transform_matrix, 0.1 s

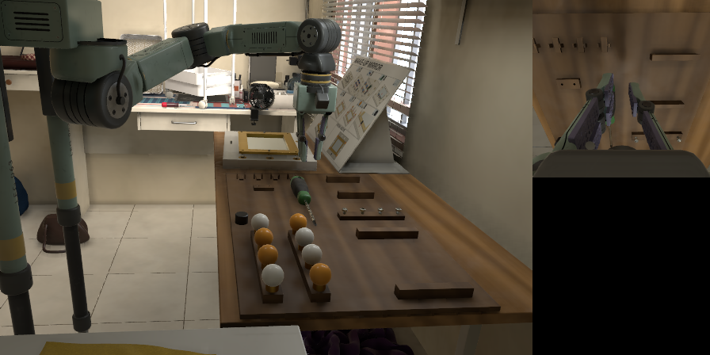R 664 80 92, 1 1 -100, 100 4 1, 20. Base. Camera 492 -881 366, 7 94 -33, 100 -6 5
matrix: -0.041 0.999 0.007 0.664 0.999 0.041 0.005 0.080 0.005 0.007 -1.000 0.092; gripper: 0.020
base: 0.000 0.000 0.000

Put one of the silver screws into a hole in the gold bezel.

matrix: -0.039 0.999 0.007 0.673 0.999 0.039 0.000 0.028 0.000 0.007 -1.000 0.092
